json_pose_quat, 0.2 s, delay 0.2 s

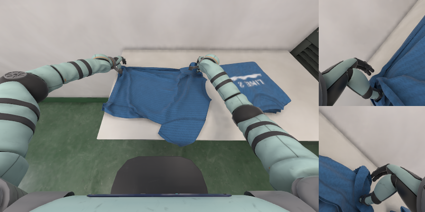R 736 -258 29, 30 -6 -95, 93 -19 30, 50, tips 13 8 105, 18 71 105, 4 71 105. L 738 240 30, 31 -6 -95, -93 20 -31, 50, tips 12 -8 104, 18 -70 105, 4 -71 105. Base. Head 0 50. Camera 157 0 512, 50 0 -86, 0 -100 0
{"right": {"position": [0.736, -0.258, 0.029], "rotation": [0.120, 0.766, 0.624, 0.096], "gripper": 0.050, "thumb": [0.013, 0.008, 0.105], "index": [0.018, 0.071, 0.105], "middle": [0.004, 0.071, 0.105]}, "left": {"position": [0.738, 0.240, 0.030], "rotation": [0.101, -0.622, 0.767, -0.123], "gripper": 0.050, "thumb": [0.012, -0.008, 0.104], "index": [0.018, -0.070, 0.105], "middle": [0.004, -0.071, 0.105]}, "base": [0.000, 0.000, 0.000], "head": [-0.002, 0.873]}

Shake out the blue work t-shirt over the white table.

{"right": {"position": [0.737, -0.257, 0.028], "gripper": 0.051, "thumb": [0.013, 0.007, 0.105], "middle": [0.004, 0.070, 0.105]}, "left": {"position": [0.737, 0.239, 0.029], "thumb": [0.012, -0.007, 0.105], "middle": [0.003, -0.072, 0.105]}}
